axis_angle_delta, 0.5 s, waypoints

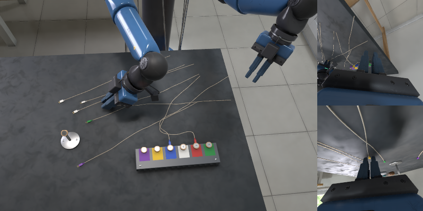R 554 -135 19, 12 -63 -76, 98 19 0, 10. L 476 306 114, 34 -26 -91, 59 81 -1, 14. Camera 916 14 691, -48 2 -88, -5 100 5

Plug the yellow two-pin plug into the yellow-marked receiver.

right position: 0.0 0.4 1.0; rotation: 0.00 0.00 1.00 1.0; gripper: 0.0
left position: 0.0 0.0 0.0
